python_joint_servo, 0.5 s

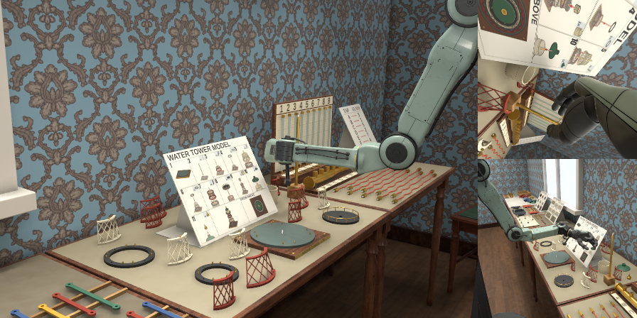R joints -25 15 74 -78 -62 4, 695 26 955, 26 -93 -24, 96 26 1, 32, tips 20 30 149, 30 81 150, 8 81 150, -13 48 80. Torso joints 738. Base. Camera -621 1232 1348, 78 -58 -22, -59 -80 1
arm.servo_j([-0.433, 0.263, 1.300, -1.358, -1.083, 0.063])
arm.gripper.move(0.032)
arm.move_thumb(0.020, 0.030, 0.149)
arm.move_index(0.030, 0.081, 0.150)
arm.move_middle(0.008, 0.081, 0.150)
arm.move_ring(-0.013, 0.048, 0.080)
torso.move(0.738)
base.move(0.000, 0.000, 0.000)

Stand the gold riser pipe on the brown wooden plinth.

arm.servo_j([-0.254, 0.398, 1.030, -1.512, -0.873, 0.184])
arm.move_thumb(0.020, 0.031, 0.149)
arm.move_index(0.031, 0.082, 0.150)
arm.move_ring(-0.013, 0.048, 0.081)
